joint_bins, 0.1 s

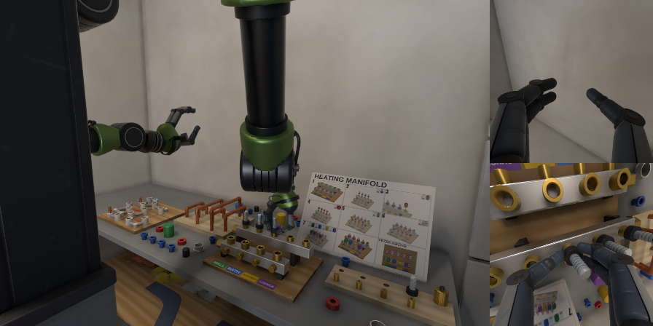R joints -24 20 69 -19 -100 -61, 543 -9 116, 4 32 -95, 10 94 32, 18, tips 0 -18 144, 12 17 146, -12 19 146. L joints 0 -50 142 2 -15 -2, 394 222 479, 88 0 47, 47 0 -88, 44, tips 0 31 145, 12 -30 147, -12 -30 147. Torso joints 840. Base. Camera -195 -395 481, 81 56 -17, 57 -82 0

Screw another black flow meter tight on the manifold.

128 128 128 144 120 177 7 128 128 128 128 128 128 128 128 128 128 128 128 127 128 129 90 128 128 128 128 128 128 128 128 128 128 128 128 128
